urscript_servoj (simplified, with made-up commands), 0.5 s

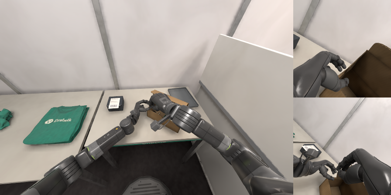R joints 35 33 -43 138 12 -78 42, 427 -65 258, 46 20 -86, 80 33 50, 0, tips 16 44 123, 24 52 126, 6 51 125, -10 42 60, -22 40 55. L joints 31 18 -57 87 -36 -23 148, 553 -60 131, 39 -89 -23, -92 -37 -12, 26, tips 15 -27 125, 24 -67 125, 6 -68 125, -10 -40 66, -22 -39 60. Torso joints 346. Base. Camera 79 -7 644, 73 -6 -68, -8 -100 0
right: servoj([0.6081, 0.5753, -0.7437, 2.4172, 0.2170, -1.3594, 0.7324])
right: rq_move(255)
right: set_thumb([0.016, 0.044, 0.123])
right: set_index([0.024, 0.052, 0.126])
right: set_middle([0.006, 0.051, 0.125])
right: set_ring([-0.010, 0.042, 0.060])
right: set_little([-0.022, 0.040, 0.055])
left: servoj([0.5485, 0.3170, -0.9957, 1.5247, -0.6288, -0.4014, 2.5879])
left: rq_move(187)
left: set_thumb([0.015, -0.027, 0.125])
left: set_index([0.024, -0.067, 0.125])
left: set_middle([0.006, -0.068, 0.125])
left: set_ring([-0.010, -0.040, 0.066])
left: set_little([-0.022, -0.039, 0.060])
set_torso([0.346])
set_base([0.000, 0.000, 0.0000])

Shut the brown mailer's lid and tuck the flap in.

right: servoj([0.6056, 0.5756, -0.7450, 2.4167, 0.2140, -1.3567, 0.7328])
right: set_thumb([0.016, 0.045, 0.122])
right: set_index([0.024, 0.050, 0.124])
right: set_ring([-0.010, 0.042, 0.059])
right: set_little([-0.021, 0.040, 0.055])
left: servoj([0.5811, 0.2214, -0.9608, 1.3977, -0.6240, -0.3568, 2.5632])
left: rq_move(185)
left: set_thumb([0.015, -0.026, 0.125])
left: set_middle([0.006, -0.067, 0.125])
set_torso([0.347])
